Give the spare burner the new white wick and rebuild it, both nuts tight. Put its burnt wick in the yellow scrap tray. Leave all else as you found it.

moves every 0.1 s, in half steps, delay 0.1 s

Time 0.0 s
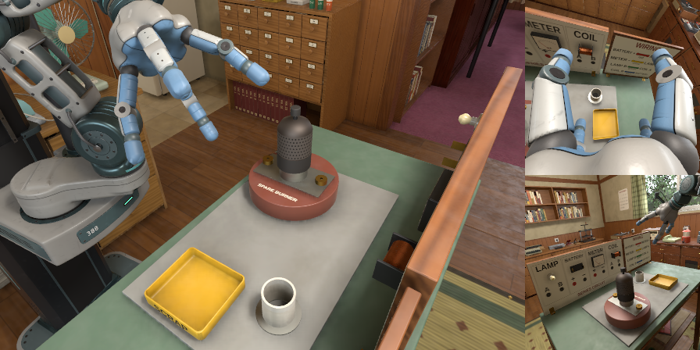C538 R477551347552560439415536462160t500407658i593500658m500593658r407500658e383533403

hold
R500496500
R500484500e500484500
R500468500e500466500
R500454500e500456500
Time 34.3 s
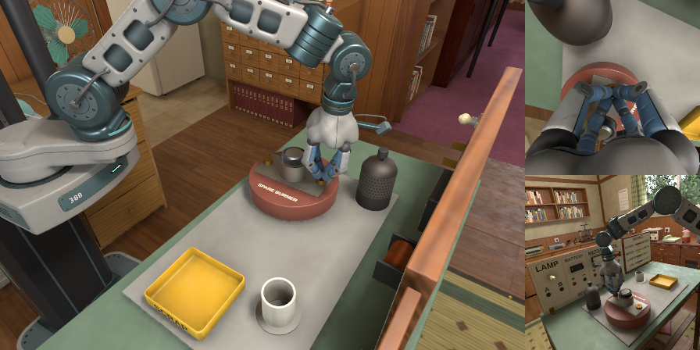C538 R531618401493600505411496456007t500487657i513500657m500513658r487500658e470523398

R499512498506406495500
R499510498508384494500
R499510498509380496500
R499510498509378496500
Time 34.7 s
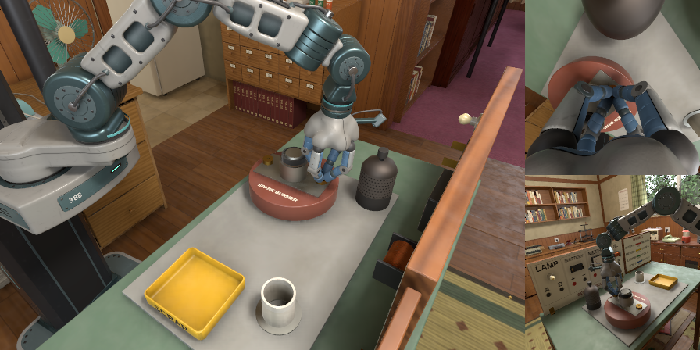C538 R531619401493600505446501416008t500487657i513500657m500514658r487500657e470523396

R501510497508378494500
R501510497508378494500
R501512497508380494500i500500501m500498499r499500500
R501512497509380496500
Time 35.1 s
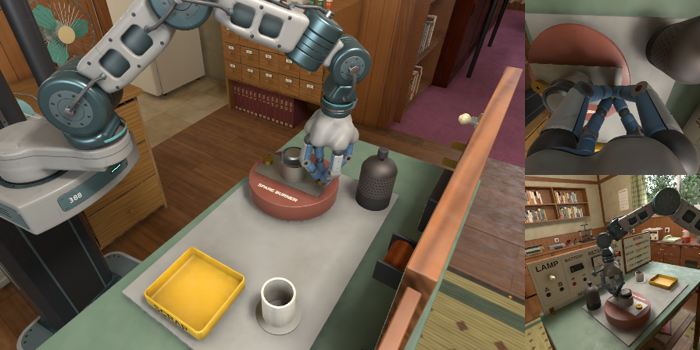C538 R531619401493600505531507405008t500487657i513500657m500513658r488500657e470524394

R502512499509378496500
R502512499509378496500r499500501
R501512497508378494500
R501512497509378496500t500501500r499500502
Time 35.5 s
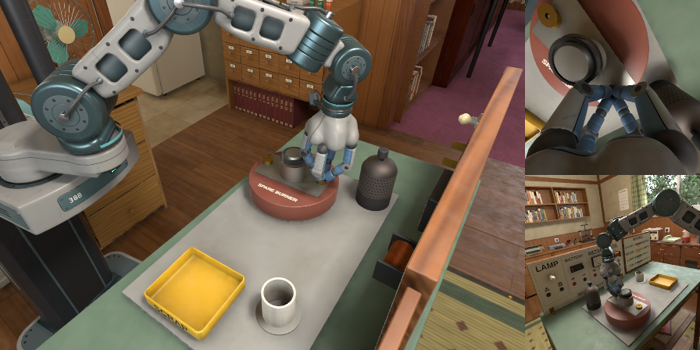C538 R531619401493600504593508464008t500487658i513500658m500513658r488500656e470525391

R502512499509380496500m500498499r498500502
R500512500509380496500i499500499m500499500
R500512500511378495500r496500503
R500512500509378496500i498500498
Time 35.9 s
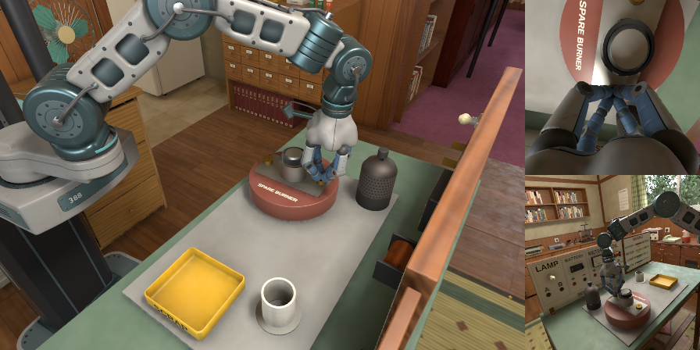C538 R531619401493600504587504549008t500487658i514500659m500513658r490500656e470526389

R498512501509378496500i497500498r495500503e499518485
R498512501509378496500r494500504e499520485
R498512501509378496500i496500498r493500504e498520487
R498512501509378496500i496500498
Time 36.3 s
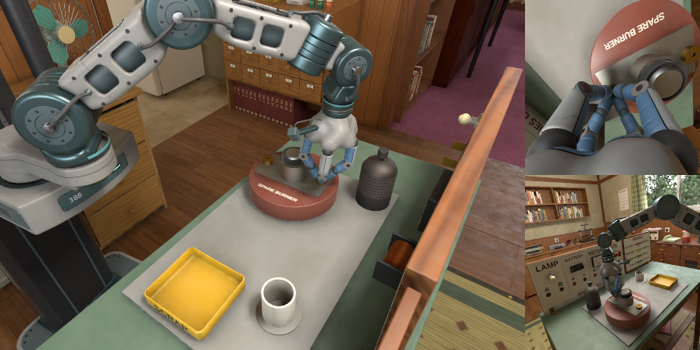C538 R531619401493600505517496599008t500487658i515500658m500513658r490500656e469529386

R497510499507386496500
R497512499504428498500i497500499r494500503
R499512498502472499500i497500499r494500503
Rm500499499
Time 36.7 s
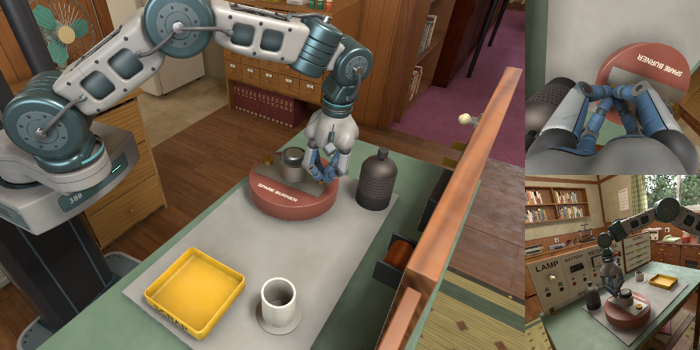C538 R531619401493600505446492584008t500487658i513500657m500513658r488500658e469531385

hold
R500510500i497500500
R500498500
R500488500498508501500m500498499
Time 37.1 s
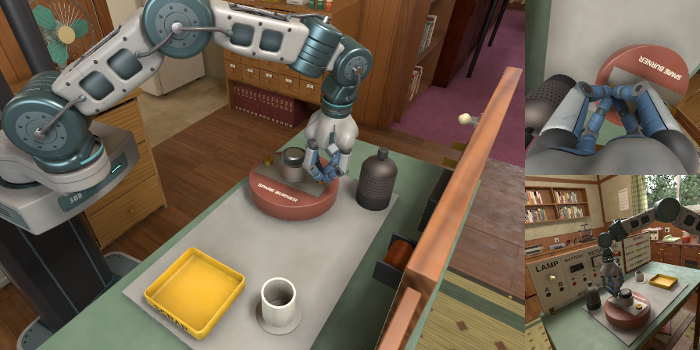C538 R531619401493600505444492582008t500487658i512500657m500514658r487500658e469531384

R500488500496546502500i499500500m500499500
R498492501495580503500t500495500i506500500m500505500r497500499
R498496501493562499500t500483500i518500500m500516500r487500498
R499496503493526495500r488500498
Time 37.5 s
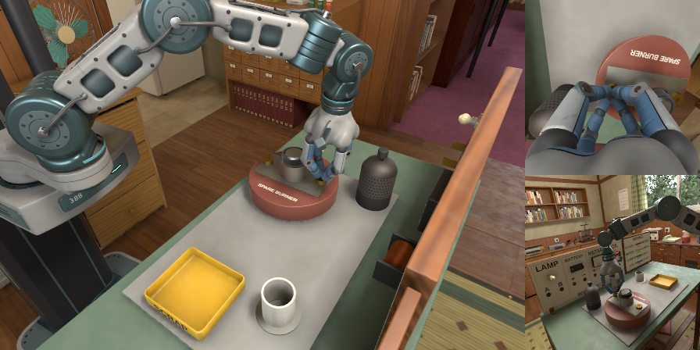C538 R531617401493600505472494596009t500486658i513500658m500514658r482500660e468529385

R496494502494504492500m500511500
R498494501495500489500
Rr499500499
R498498501
